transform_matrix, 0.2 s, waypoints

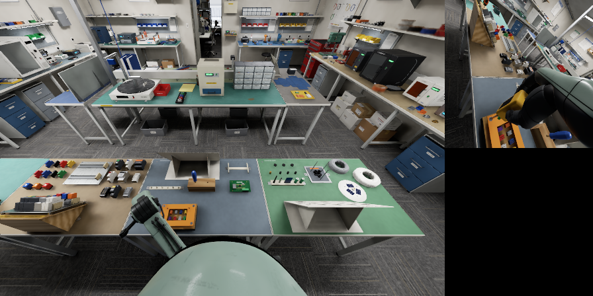R 409 364 248, 6 -1 -100, 70 71 4, 35, tips 28 27 149, 29 82 151, 7 80 149, -13 52 67. Base. Head 0 45. Camera 112 0 983, 71 0 -71, 0 -100 0
matrix: -0.708 0.704 0.063 0.409 0.705 0.710 -0.008 0.364 -0.051 0.039 -0.998 0.248; gripper: 0.035; thumb: 0.028 0.027 0.149; index: 0.029 0.082 0.151; middle: 0.007 0.080 0.149; ring: -0.013 0.052 0.067
base: 0.000 0.000 0.000
head: 0.001 0.785

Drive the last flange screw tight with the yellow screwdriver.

matrix: -0.755 0.652 0.064 0.409 0.653 0.757 -0.004 0.365 -0.051 0.039 -0.998 0.251; gripper: 0.020; thumb: 0.030 0.055 0.141; index: 0.028 0.067 0.147; middle: 0.007 0.068 0.145
head: 0.001 0.787
